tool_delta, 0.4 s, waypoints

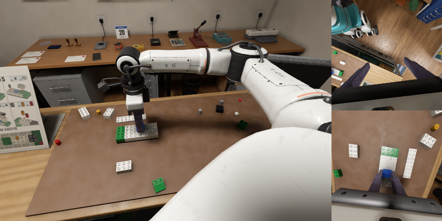R -98 449 398, 0 100 0, -15 0 99, 31. L -454 98 -147, 0 100 0, -73 0 -68, 128. Base. Head -43 43. Camera 1372, 0 68 73, 100 0 0

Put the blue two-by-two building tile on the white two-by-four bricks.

R498499510500500500491 L500500500
